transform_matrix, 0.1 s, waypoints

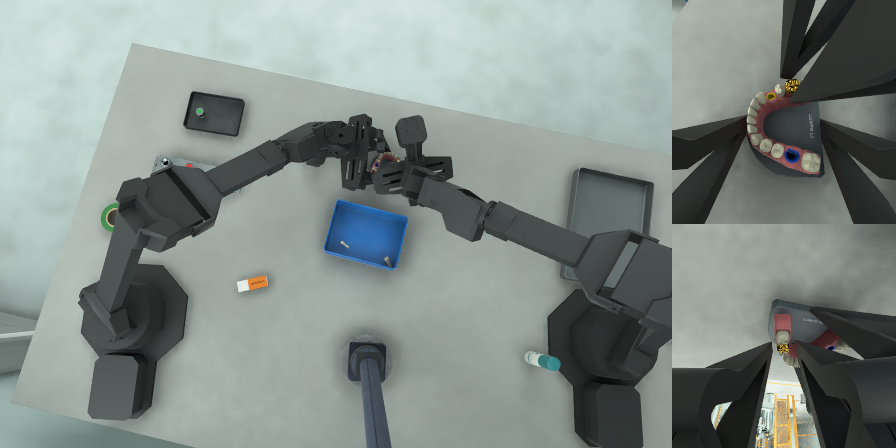R 395 -52 40, 49 15 -86, -28 96 1, 20. L 402 -22 11, -2 -65 -76, -100 5 -2, 59. Camera 107 67 904, 18 1 -98, 6 -100 0
right matrix: -0.822 -0.282 0.494 0.395 -0.238 0.960 0.151 -0.052 -0.517 0.007 -0.856 0.040; gripper: 0.020
left matrix: -0.046 -0.999 -0.019 0.402 -0.757 0.047 -0.652 -0.022 0.652 -0.015 -0.758 0.011; gripper: 0.059

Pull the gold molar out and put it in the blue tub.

right matrix: -0.824 -0.266 0.500 0.395 -0.227 0.964 0.139 -0.052 -0.519 0.001 -0.855 0.039
left matrix: -0.050 -0.999 -0.021 0.401 -0.759 0.052 -0.649 -0.022 0.649 -0.017 -0.761 0.012; gripper: 0.055
